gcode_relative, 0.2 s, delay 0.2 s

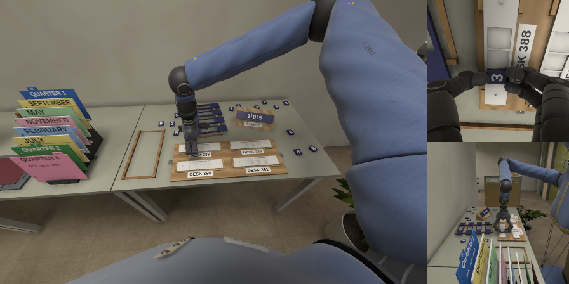R 586 108 24, 0 1 -100, -100 -8 0, 29, tips 0 -28 159, 15 23 160, -15 23 160. Base. Head 1 50. Camera 134 -2 606, 64 1 -76, 1 -100 0

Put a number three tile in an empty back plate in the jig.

G91 G1 X0.0 Y0.1 Z1.9 A0.0 B0.0 C0.0 S29.5
M100 (thumb) 0.0 -5.2 1.2
M100 (index) 0.0 4.9 1.5
M100 (middle) 0.0 4.9 1.6
